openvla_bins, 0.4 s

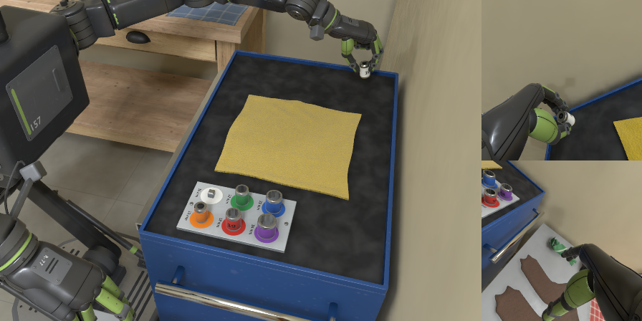R -215 209 658, 0 72 70, 96 18 -19, 96, tips 15 -12 123, 24 105 124, 6 106 125, -10 40 66, -21 39 60. L 297 -228 1119, 32 68 66, -95 20 25, 15, tips 15 -31 124, 25 -61 126, 6 -60 125, -10 -42 56, -22 -42 52. Base. Camera 1674, 0 -72 -70

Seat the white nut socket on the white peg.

128 128 128 128 128 128 255 128 128 128 128 128 128 128 128 128 128 128 128 128 128 128 73 164 90 130 139 150 0 129 124 126 127 130 127 128 130 127 128 127 128 128 128 128 128 128 128
